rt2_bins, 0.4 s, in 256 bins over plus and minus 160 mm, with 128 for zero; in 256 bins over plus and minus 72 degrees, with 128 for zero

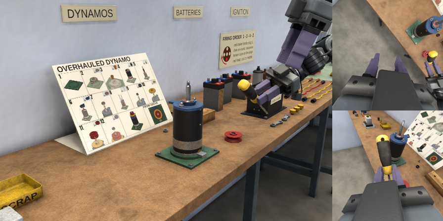R 384 11 179, 57 68 -46, 82 -51 26, 26. L 265 238 328, 31 18 -94, 50 -87 0, 46. Base. Camera 143 942 427, 49 -82 -30, -86 -52 -1

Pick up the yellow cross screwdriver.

0 133 163 165 146 102 152 255 128 128 128 128 128 128 130 128 128 128
